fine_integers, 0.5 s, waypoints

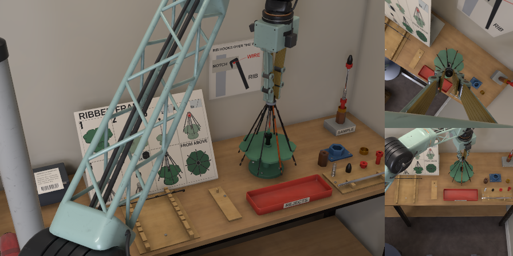R 749 668 292, 0 0 -100, 89 45 0, 24. Camera 8 -562 1036, 31 80 -52, 93 -37 -1
74948,66819,29220,16457,26733,-28,2398

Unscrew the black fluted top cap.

74926,66797,29200,12365,28848,-16,0
